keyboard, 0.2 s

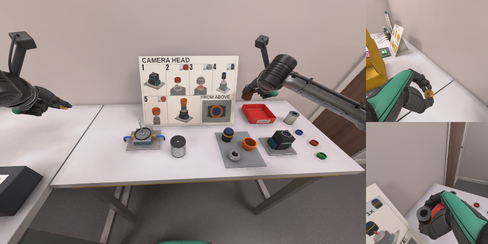R 276 260 472, -22 75 62, 94 1 33, 33, tips 15 22 124, 24 70 125, 7 70 125, -10 42 56, -22 42 51. L -388 242 342, 14 81 57, 97 0 -24, 18, tips 15 -31 125, 24 -63 125, 5 -65 125, -10 -43 56, -22 -42 51. Base. Head -2 34. Camera 429, 0 68 73, 100 0 0

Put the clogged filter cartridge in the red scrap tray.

R> d39 f19 w11 e4 x15 L> x15
